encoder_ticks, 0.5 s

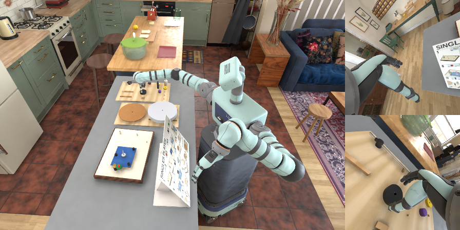R joints 29 86 -22 60 93 -117 144, 365 -742 49, 0 0 -100, -57 -82 0, 64, tips 12 1 104, 20 78 106, 6 78 105. L joints 114 89 -62 98 129 -118 87, 496 331 391, 0 0 -100, -98 -20 0, 81, tips 13 10 103, 18 -89 104, 3 -90 105. Torso joints 209. Base. Camera 807 667 1089, -34 -65 -68, -89 45 1
2382,3026,1793,2732,3101,722,3686,64,12,1,104,20,78,106,6,78,105,3348,3059,1342,3168,3516,704,3037,81,13,10,103,18,-89,104,3,-90,105,209,0,0,2048

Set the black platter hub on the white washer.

2375,3014,1789,2730,3087,740,3685,65,12,1,104,20,78,105,6,78,105,3348,3058,1342,3168,3516,704,3038,81,13,10,103,18,-89,104,3,-90,105,209,0,0,2048
